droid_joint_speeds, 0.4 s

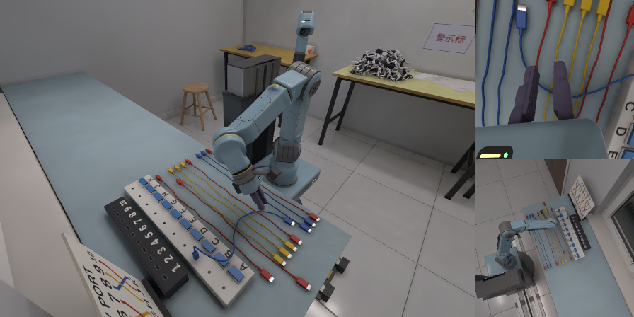R joints 51 20 -39 101 24 91 19, 246 -435 80, 60 8 -80, 38 -90 19, 19. Torso joints 176. Base. Camera 478 -782 555, -55 58 -60, 72 70 2

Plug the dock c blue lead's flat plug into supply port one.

[0.03, -0.07, -0.01, 0.39, 0.36, 0.10, 0.13, 0.74, 0.000, 0.000, 0.000, 0.000]
